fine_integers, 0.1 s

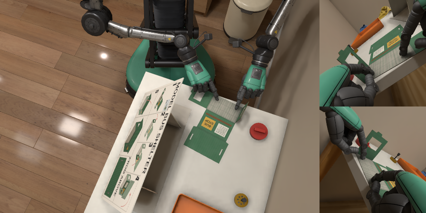R 396 151 -14, 34 19 -92, 80 46 39, 0, tips 33 78 94, 29 109 122, 6 40 64, -10 38 59, -22 38 55. L 423 296 -13, 36 -11 -93, -88 28 -38, 0, tips 33 -79 94, 29 -109 122, 5 -40 64, -10 -38 59, -22 -37 55. Base. Camera 820 31 1049, -31 -5 -95, -3 100 -5
39622,15068,-1381,14467,25078,4979,0,3291,7755,9432,2918,10932,12207,570,4008,6399,-1003,3753,5878,-2203,3771,5468,42331,29552,-1332,-17032,23154,-4540,0,3289,-7851,9445,2927,-10936,12175,526,-4020,6384,-971,-3800,5869,-2199,-3724,5495,0,0,0

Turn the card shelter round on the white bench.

39711,14781,1046,14350,25399,4602,0,3299,7747,9428,2808,10424,12269,572,4065,6437,-1008,3756,5871,-2172,3778,5503,42289,29485,-1928,-17043,23144,-4552,0,3289,-7838,9455,2921,-10936,12174,529,-4021,6375,-973,-3804,5854,-2149,-3664,5468,-3,-6,-1
